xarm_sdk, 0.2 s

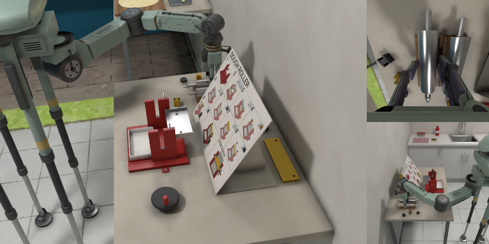R 802 23 41, -1 0 -100, 0 -100 0, 49. Base. Camera 532 -1299 889, 8 78 -62, 99 -14 -5
arm.set_servo_cartesian([802.0, 23.2, 40.6, 180.0, 0.3, 0.2])
arm.set_gripper_position(347)
base.move(0.0, 0.0, 0.0)

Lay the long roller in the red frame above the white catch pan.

arm.set_servo_cartesian([802.5, 23.2, 38.6, 180.0, 0.3, 0.2])
base.move(-0.1, 0.0, 0.0)
